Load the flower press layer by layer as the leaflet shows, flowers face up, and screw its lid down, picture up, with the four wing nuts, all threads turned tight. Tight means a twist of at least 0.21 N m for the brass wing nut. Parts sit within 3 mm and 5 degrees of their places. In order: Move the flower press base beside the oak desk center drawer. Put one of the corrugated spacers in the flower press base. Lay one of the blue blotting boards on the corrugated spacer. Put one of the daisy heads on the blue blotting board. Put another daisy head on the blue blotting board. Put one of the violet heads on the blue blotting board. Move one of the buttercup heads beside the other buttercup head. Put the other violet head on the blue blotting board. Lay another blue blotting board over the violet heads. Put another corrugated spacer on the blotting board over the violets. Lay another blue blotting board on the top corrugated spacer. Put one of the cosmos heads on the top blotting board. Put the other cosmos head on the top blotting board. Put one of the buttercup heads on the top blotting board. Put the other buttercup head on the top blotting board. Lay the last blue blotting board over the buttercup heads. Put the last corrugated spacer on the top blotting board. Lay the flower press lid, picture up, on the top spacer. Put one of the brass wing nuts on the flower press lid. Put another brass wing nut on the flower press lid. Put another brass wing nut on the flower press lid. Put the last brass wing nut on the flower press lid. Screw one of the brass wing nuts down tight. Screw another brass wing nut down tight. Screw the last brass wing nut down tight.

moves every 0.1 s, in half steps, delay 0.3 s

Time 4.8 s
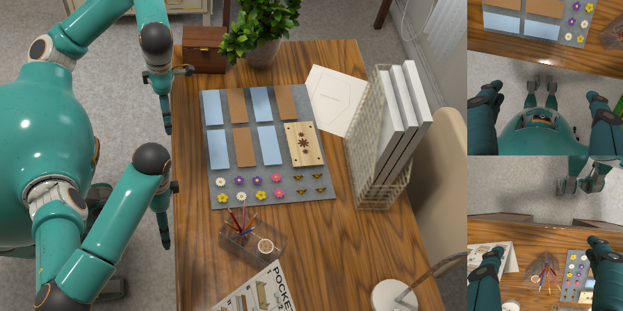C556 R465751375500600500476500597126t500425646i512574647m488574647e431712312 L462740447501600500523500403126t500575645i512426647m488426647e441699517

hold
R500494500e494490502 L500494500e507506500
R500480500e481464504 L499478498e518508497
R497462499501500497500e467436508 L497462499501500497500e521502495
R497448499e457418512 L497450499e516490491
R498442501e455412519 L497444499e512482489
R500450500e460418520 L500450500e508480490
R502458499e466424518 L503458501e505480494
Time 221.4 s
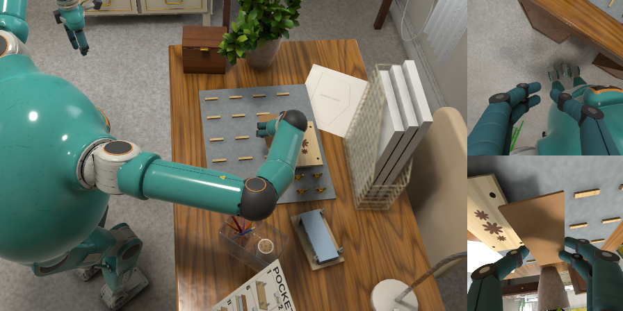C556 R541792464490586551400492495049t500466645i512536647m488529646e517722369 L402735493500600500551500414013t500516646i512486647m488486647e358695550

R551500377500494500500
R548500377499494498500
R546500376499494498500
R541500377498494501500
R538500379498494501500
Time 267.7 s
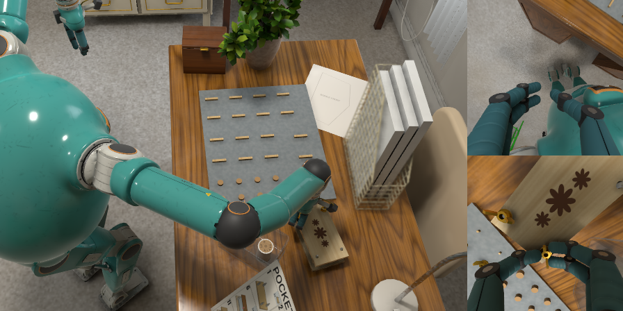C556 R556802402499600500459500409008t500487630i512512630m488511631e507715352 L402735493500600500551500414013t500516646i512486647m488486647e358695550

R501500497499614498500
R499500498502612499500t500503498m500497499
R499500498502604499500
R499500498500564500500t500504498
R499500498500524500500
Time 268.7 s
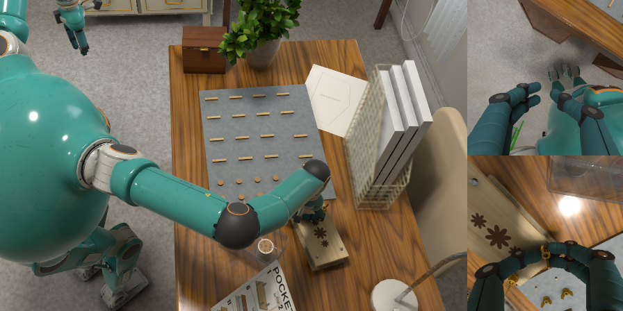C556 R556802401500600500407500537008t500487630i512512630m488512631e507715352 L402735493500600500551500414013t500516646i512486647m488486647e358695550

Rt500498500i500502500m500502500
Rt500496500i500504500m500504500
Rt500495500i500505500m500505500
Rt500494500i500506501m500506500
hold
hold
Ri500502500
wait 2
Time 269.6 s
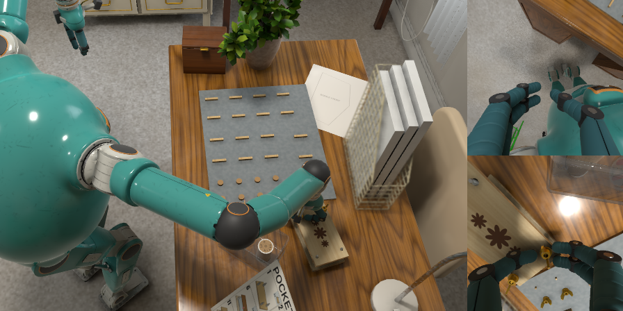C556 R556802401500600500407500537022t500479630i512518631m488519631e507715352 L402735493500600500551500414013t500516646i512486647m488486647e358695550

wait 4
R500496500
R500484500
R499470503500496500500
R496454519500478500500
R496448539500456500500
R495462559498436501500
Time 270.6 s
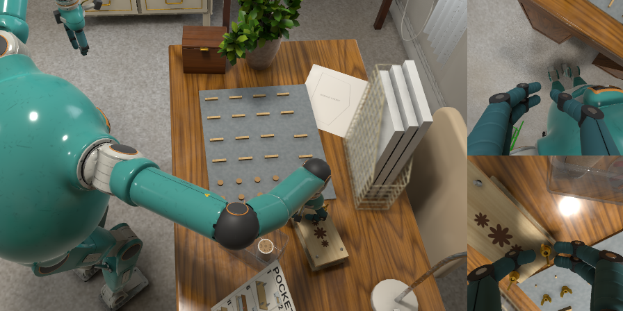C556 R556800401500600500407500536024t500478630i512520631m488520631e507714352 L402735493500600500551500414013t500516646i512486647m488486647e358695550

R494484572498424501500
R498498574499420503500e528522541
R505500567501420502500
R514500563500420500500
R525502558500420500500
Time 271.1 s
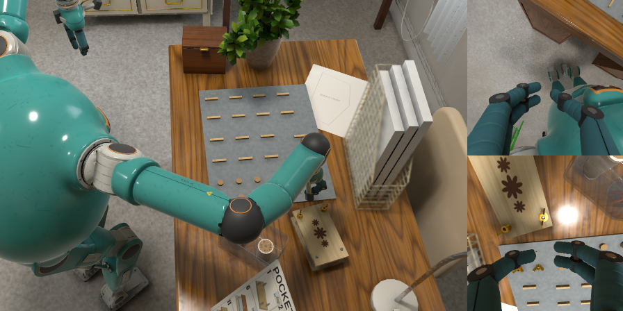C556 R555791415500600500401500485024t500478630i512520631m488520631e509716355 L402735493500600500551500414013t500516646i512486647m488486647e358695550

R537502550500420500500
R547504540500420500500
R551512535500420500500
R551526535502420499500
R544544535502422499500
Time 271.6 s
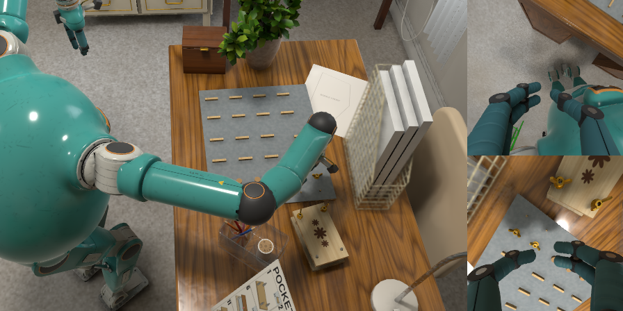C556 R561791430499600500438499422024t500478630i512520631m488520631e517723369 L402735493500600500551500414013t500516646i512486647m488486647e358695550

R533556533499428498500
R520550525499446498500
R510536515501466497500
R503518505501484497500
R501506502
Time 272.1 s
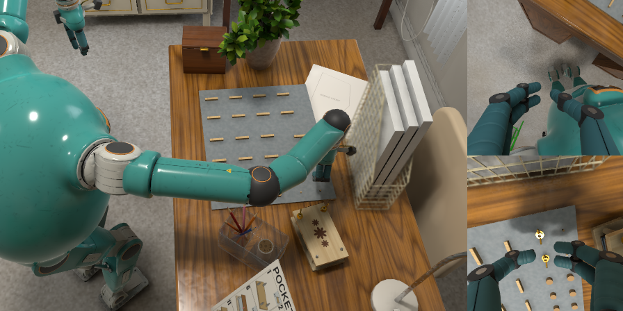C556 R572801440499600499502500400024t500478630i512520631m488520631e521733385 L402735493500600500551500414013t500516646i512486647m488486647e358695550

hold
R500500500
hold
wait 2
R501516502
R503530505501500502500
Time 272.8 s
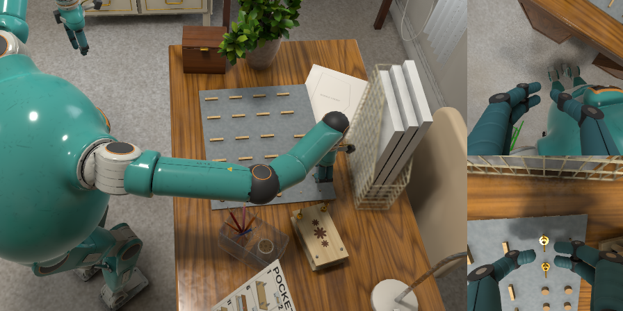C556 R573804441500600500513500401024t500478630i512520631m488520631e521735388 L402735493500600500551500414013t500516646i512486647m488486647e358695550

R502540503
R501538502
R500530500
R498518501
R500508500
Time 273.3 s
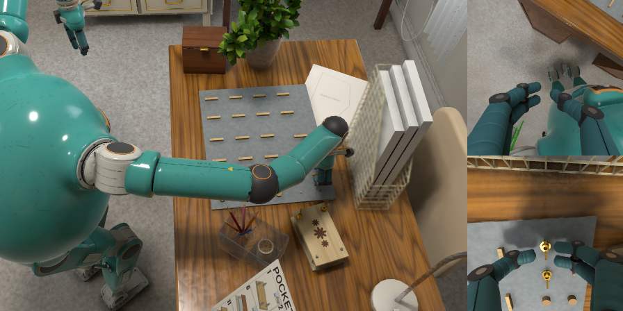C556 R574810442499600500513500401024t500478630i512520631m488520631e521738389 L402735493500600500551500414013t500516646i512486647m488486647e358695550

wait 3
Rt500501500
Rt500501499
hold
Rm500501500
hold
hold
Rt500504500i500495500m500495500
hold
Rt500504501i500495500m500495500
Rt500503501i500495500m500495500
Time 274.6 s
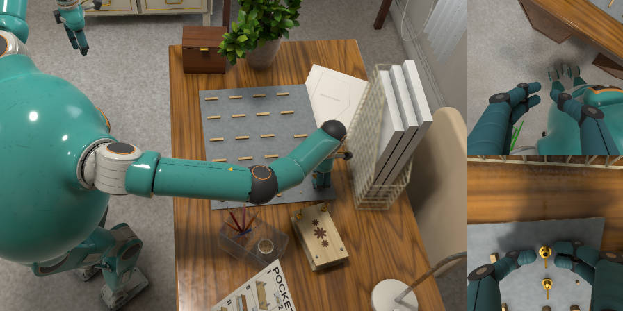C556 R574814442499600500513500401023t500479629i512520630m488520630e521740390 L402735493500600500551500414013t500516646i512486647m488486647e358695550

Rt500503500i500495500m500495500
Rt500503500i500495500m500495500
R500502500t500504500i500495500m500495500
Rt500499500i500501500m500495500
R500504500i500500499m500495500
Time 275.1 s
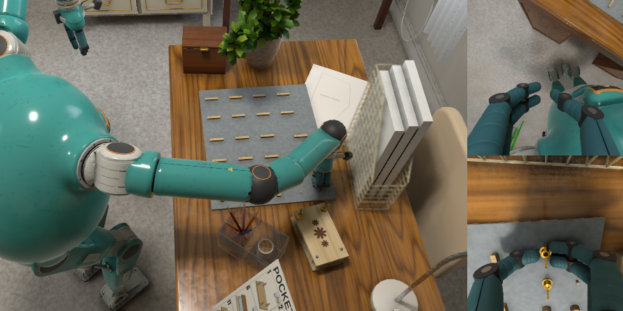C556 R574814442499600500513500401012t500484630i512514631m488514631e521740390 L402735493500600500551500414013t500516646i512486647m488486647e358695550

Rt500502498i500498498m500499499
Rt500504498i500496499
Rm500500499
R500502500
hold
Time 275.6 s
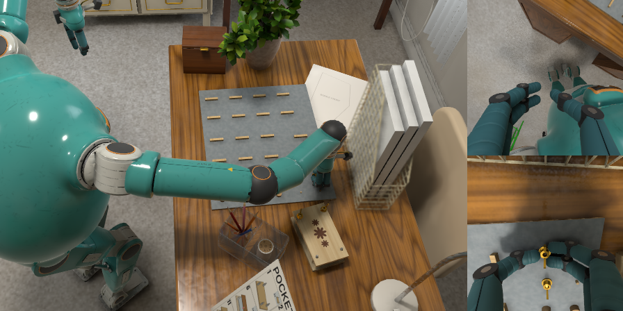C556 R574814442499600500513500401008t500485629i512512630m488508631e521740390 L402735493500600500551500414013t500516646i512486647m488486647e358695550

Ri500496498
hold
hold
hold
R500492500
R500482500
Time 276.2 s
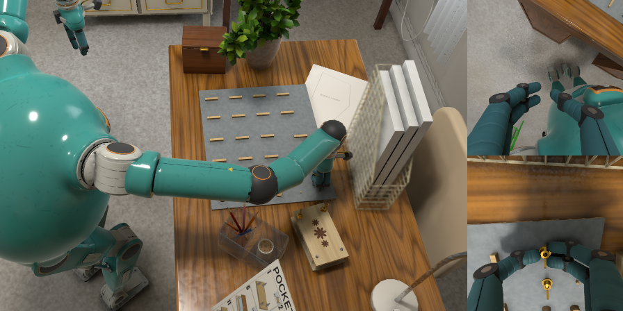C556 R574814442500600500513500401008t500485629i512512631m488508630e521740390 L402735493500600500551500414013t500516646i512486647m488486647e358695550

R500470500
R499462498
R498440497500502500500
R495418486500504500500
R488412455500506500500
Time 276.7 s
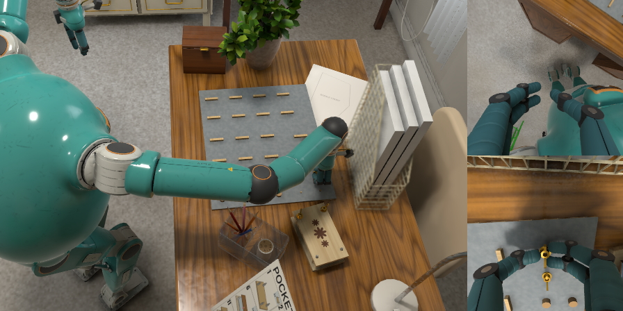C556 R574810442500600500513500401008t500485630i512512631m488508630e521738389 L402735493500600500551500414013t500516646i512486647m488486647e358695550

R482422420500506500500
R477450389498508501500
R478480377498508501500
R493496371500508500500
R511498371501508502500
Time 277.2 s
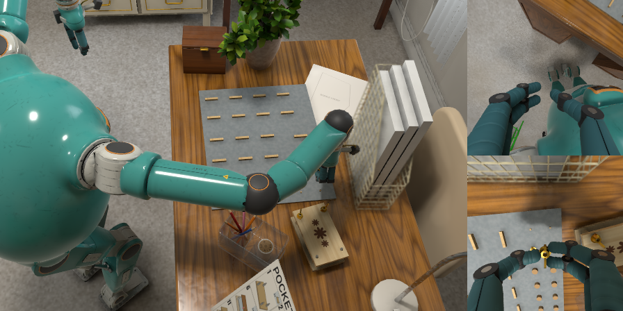C556 R571789429500600500509500400008t500485630i512512631m488508630e520728377 L402735493500600500551500414013t500516646i512486647m488486647e358695550

R532498374501508502500
R546500381498508501500
R551504394497508499500
R545510413
R530516441500502500500
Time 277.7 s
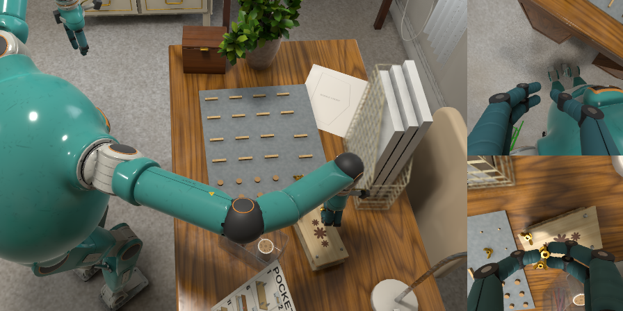C556 R573788395500600501501501400008t500485630i512512631m488508630e511718357 L402735493500600500551500414013t500516646i512486647m488486647e358695550

R515518465500502500500
R506512484
Rt500503499i500495497
R500500500499500498500
hold
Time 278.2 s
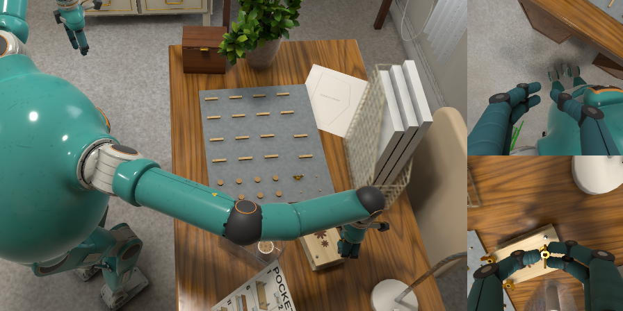C556 R582791378499600500497500400008t500485630i512512631m488508630e511721357 L402735493500600500551500414013t500516646i512486647m488486647e358695550

hold
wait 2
R503512501
R506524501
R507534503
R505534504
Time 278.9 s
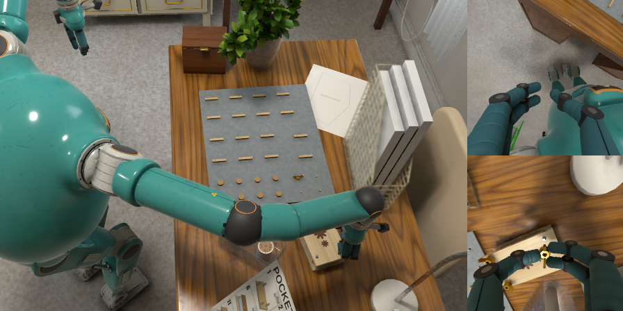C556 R582792377500600500497500400007t500485630i512512630m488508630e511721356 L402735493500600500551500414013t500516646i512486647m488486647e358695550

R501526502
R500516500
R500512500
R500510500
hold
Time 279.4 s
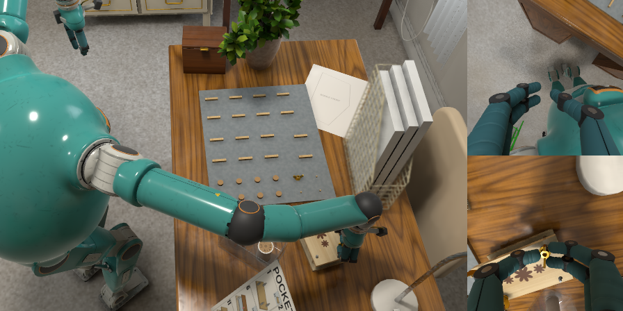C556 R583799378500600500497500400007t500485630i512512630m488508630e513725358 L402735493500600500551500414013t500516646i512486647m488486647e358695550

hold
hold
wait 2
Rm500500501
hold
Rm500499499
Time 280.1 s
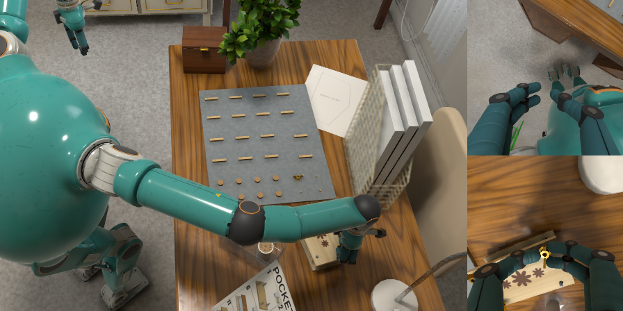C556 R583801378500600500497500400007t500485630i512512630m488508630e513725358 L402735493500600500551500414013t500516646i512486647m488486647e358695550

hold
hold
R500494500
R500486500
R499486503
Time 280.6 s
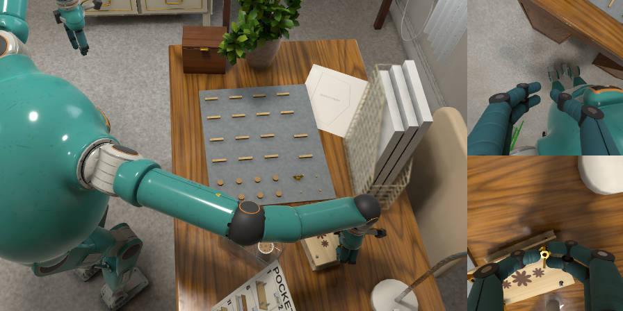C556 R583801378500600500497500400007t500485630i512512630m488508630e513725358 L402735493500600500551500414013t500516646i512486647m488486647e358695550

R499492506
R499500503
R500506500
R500510500
R500508500
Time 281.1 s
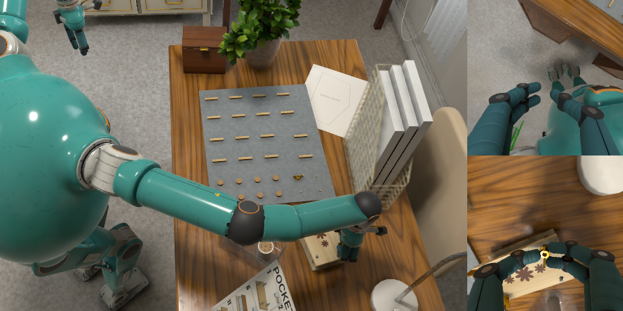C556 R583799378500600500497500400007t500485630i512512630m488508630e513724358 L402735493500600500551500414013t500516646i512486647m488486647e358695550

R500506500
R500506500
hold
R500504500
hold
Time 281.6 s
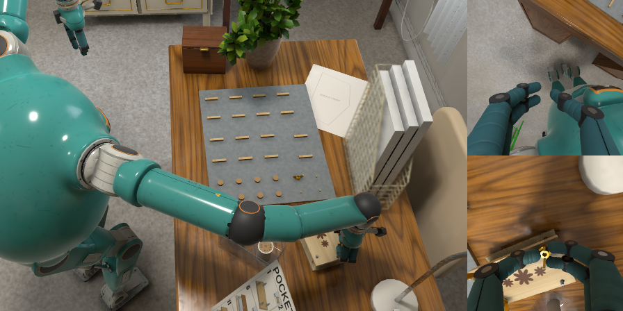C556 R583801378500600500497500400007t500485630i512512630m488508630e513725358 L402735493500600500551500414013t500516646i512486647m488486647e358695550

hold
Rm500500501
hold
hold
hold
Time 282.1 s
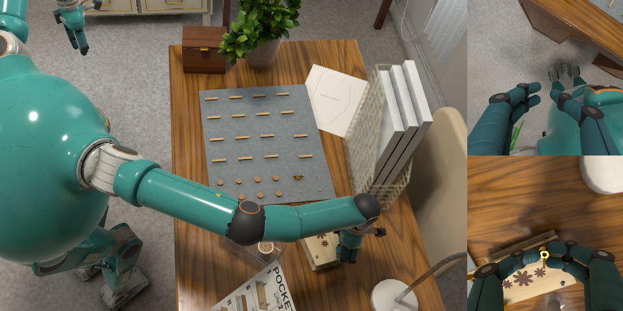C556 R583801378500600500497500400007t500485630i512512630m488508630e513726359 L402735493500600500551500414013t500516646i512486647m488486647e358695550

hold
R500494500
R500488500
R501486497m500499499
R499490496t500504498
R499498496
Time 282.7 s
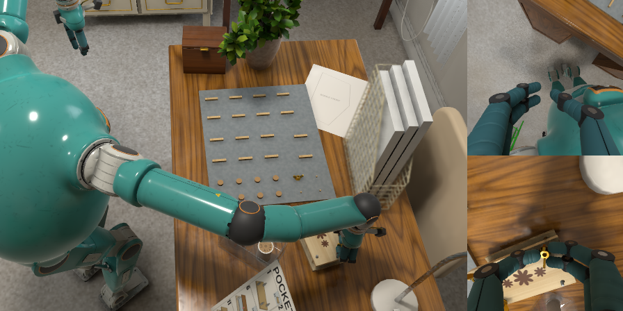C556 R583800378500600500497500400007t500485630i512512630m488508631e513725359 L402735493500600500551500414013t500516646i512486647m488486647e358695550

R499506498
R500510500
R500508500
R500506500
R500506500
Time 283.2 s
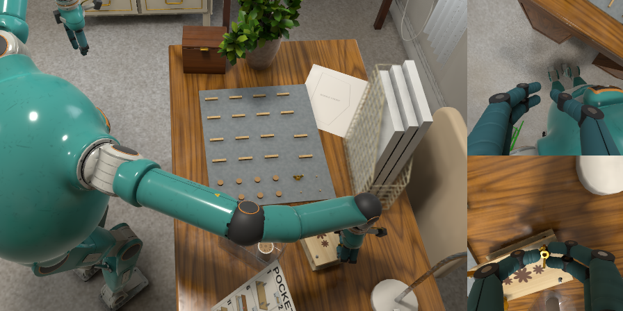C556 R583800378500600500497500400007t500485630i512512630m488508630e512725358 L402735493500600500551500414013t500516646i512486647m488486647e358695550

hold
R500504500
hold
hold
hold
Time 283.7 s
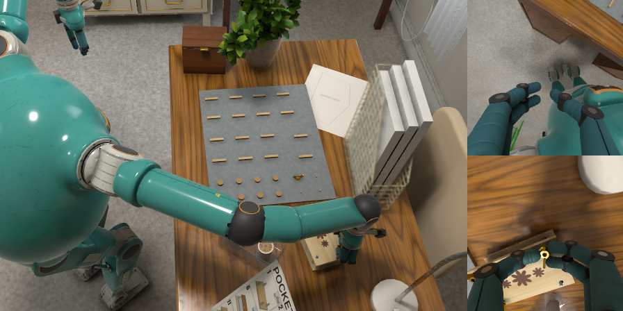C556 R583801378500600500497500400007t500485630i512512630m488508630e513725358 L402735493500600500551500414013t500516646i512486647m488486647e358695550

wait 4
R500502500
R500502500500506500500
R500502500500534500500e502496506
R500502500500568500500t500503498i500496498m500500499
R502500499502594499500
R502500499502608499500
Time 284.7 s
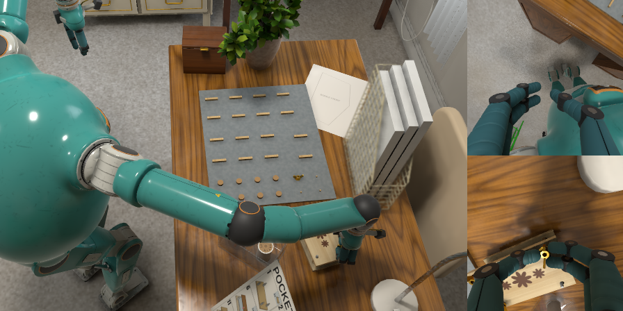C556 R583802378500600500492500400007t500485630i512512630m488508630e513726358 L402735493500600500551500414013t500516646i512486647m488486647e358695550

R500500500500612500500m500499500
R500500500500614500500
R500500500500612500500m500498499
R500500500500604500500t500504498m500497499
R500500500500566500500
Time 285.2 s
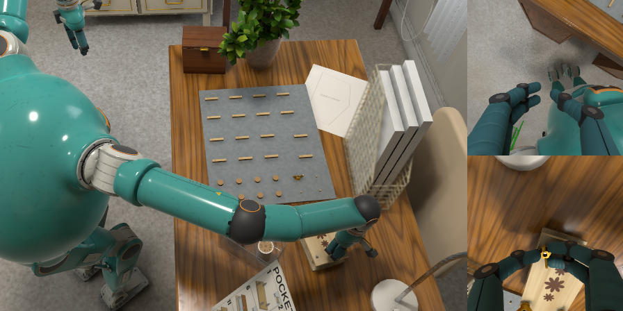C556 R583802378500600500416500446008t500485630i512511630m488510630e513725359 L402735493500600500551500414013t500516646i512486647m488486647e358695550

hold
hold
R500500500500500500500
Rt500503499i500497499m500498499
Rt500501500i500499500m500499500
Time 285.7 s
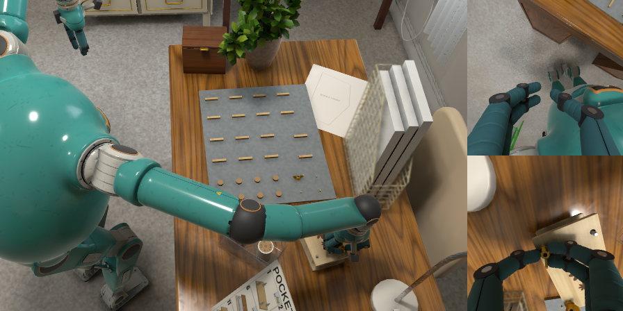C556 R583802378500600500400500503008t500485630i512511630m488509631e513725359 L402735493500600500551500414013t500516646i512486647m488486647e358695550

Rt500499500i500501500m500501500
Rt500498500i500503500m500502500
Rt500496500i500504500m500504500
Rt500495500i500505500m500505500
Rt500495500i500506500m500509500
Rt500497499i500505500
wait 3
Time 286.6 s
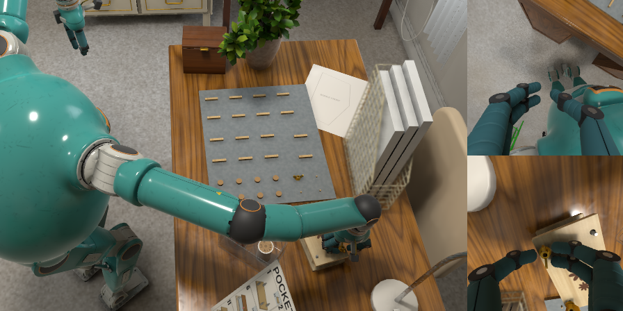C556 R583802378500600500400500503021t500479630i512518630m488517631e513725359 L402735493500600500551500414013t500516646i512486647m488486647e358695550

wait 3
R500498500
R500486500
R498472501
R495454513500490500500
R487446534500474500500
R476458568500454500500
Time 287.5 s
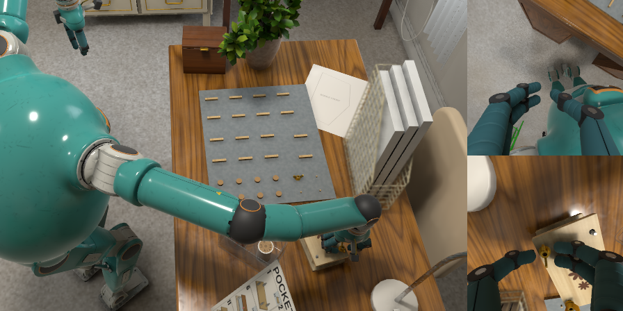C556 R583802378500600500400500503024t500478629i512520631m488520631e513725359 L402735493500600500551500414013t500516646i512486647m488486647e358695550

R464480593500438500500
R461494602500428500500
R462500597499424503500e509498520
R464502593499424503500
R466502592501424502500
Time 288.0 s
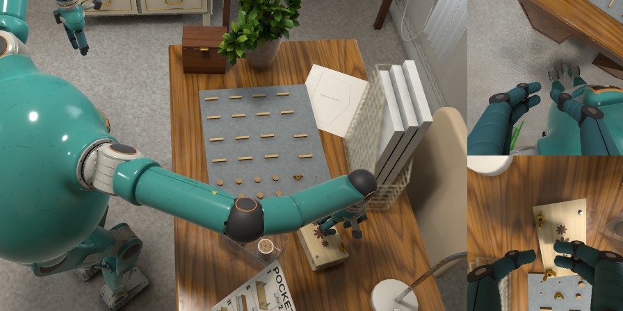C556 R579791388500600500402500478024t500478629i512520630m488520631e512720358 L402735493500600500551500414013t500516646i512486647m488486647e358695550

R466504589500426500500
R465506590500426500500
R464516593501426502500
R465530590501428502500
R470544576500438500500
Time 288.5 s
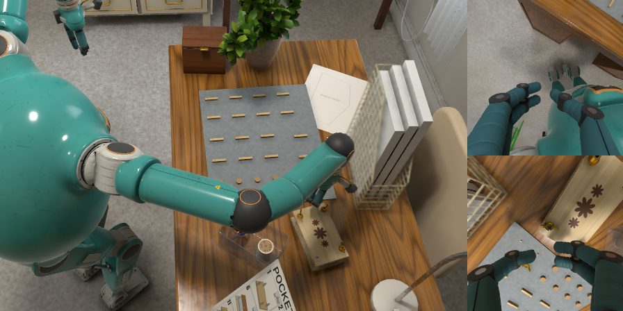C556 R568791416500600499446500416024t500478629i512520630m488520631e515721364 L402735493500600500551500414013t500516646i512486647m488486647e358695550

R478552559500450500500
R486548536500466500500
R493534517500482500500
R497516507500492500500
R498506501
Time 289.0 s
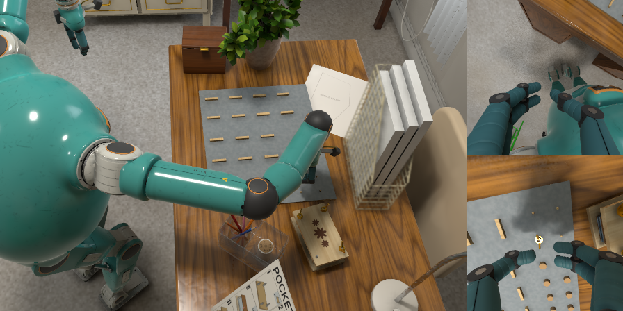C556 R560799437500600500504500400024t500478629i512520630m488520631e519729375 L402735493500600500551500414013t500516646i512486647m488486647e358695550

hold
hold
hold
hold
hold
R500514500
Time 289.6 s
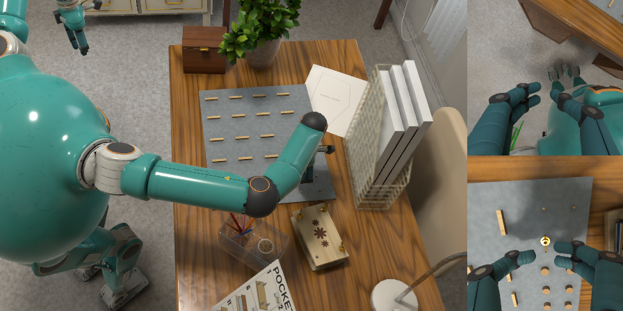C556 R559804440500600499513499401024t500478629i512520630m488520631e520731377 L402735493500600500551500414013t500516646i512486647m488486647e358695550

R502530499502502499500
R502540499
R500540500
R501530502
R500518500
R500508500
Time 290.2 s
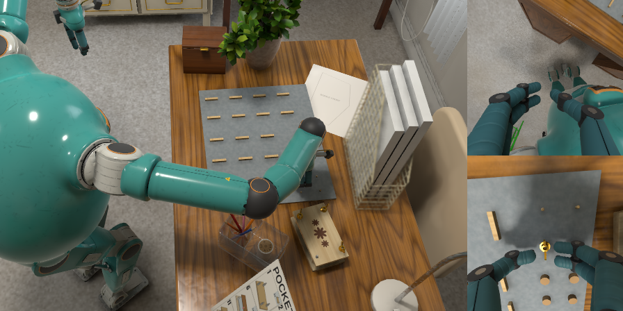C556 R559810439500600500512500401024t500478629i512520630m488520631e520733377 L402735493500600500551500414013t500516646i512486647m488486647e358695550

hold
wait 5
Rt500506500i500495500m500495500
hold
Ri500495500m500495500
Rt500503500i500495500m500495500
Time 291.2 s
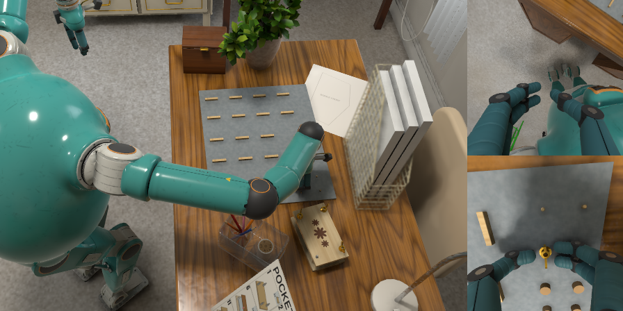C556 R559814440500600500512500401024t500479629i512520630m488520631e520735378 L402735493500600500551500414013t500516646i512486647m488486647e358695550

Ri500495500m500495500
Rt500503500i500495500m500495500
Rt500503500i500495500m500495500
Rt500499500i500500499m500495500
R500502500i500500499m500495500
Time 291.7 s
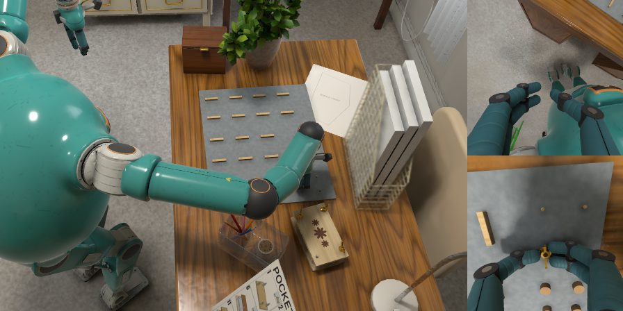C556 R559814440500600500512500401010t500485629i512512631m488513631e520735378 L402735493500600500551500414013t500516646i512486647m488486647e358695550

Rt500501499i500498499m500500499
Rt500503499i500497499m500499499
R500502500t500504498i500496498
hold
R500504500t500503499i500496499
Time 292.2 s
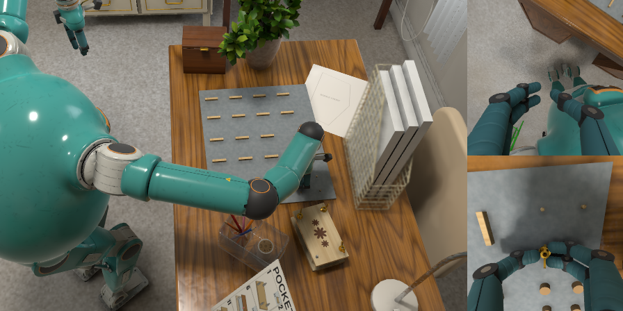C556 R559814440500600500512500401008t500485630i512512631m488508630e520735378 L402735493500600500551500414013t500516646i512486647m488486647e358695550

hold
R500502500
Ri500496498
Rt500504498i500495498m500498499
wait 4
R500492500
R500484500
R501472502t500503498i500496498m500499499
R500462500
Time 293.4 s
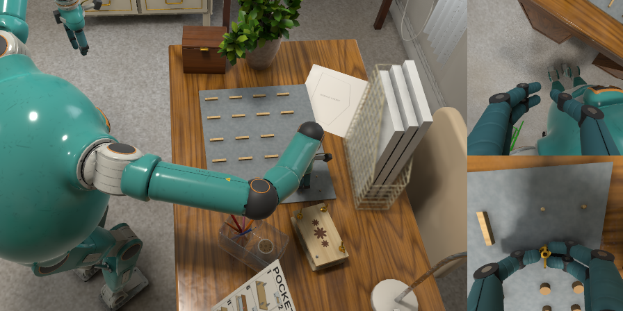C556 R559814440500600500512500401007t500485630i512512631m488508630e520735378 L402735493500600500551500414013t500516646i512486647m488486647e358695550

R501440494500498500500
R503422483501494502500
R505414451499488503500
R508422417498484501500
R510448391500482500500
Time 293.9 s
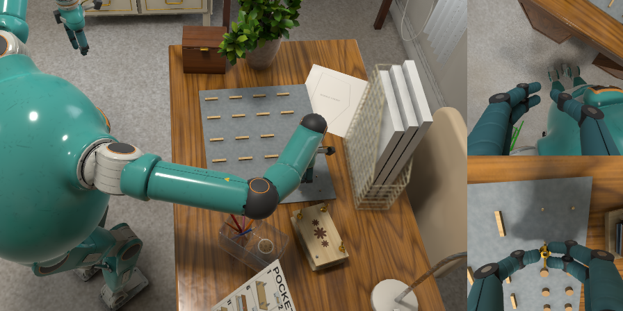C556 R559802439501600501513500401007t500485630i512512631m488508630e520731376 L402735493500600500551500414013t500516646i512486647m488486647e358695550

R510476374500480500500
R511492368498480501500m500500501
R512496370498480501500
R514498369498480501500
R512500373498482501500
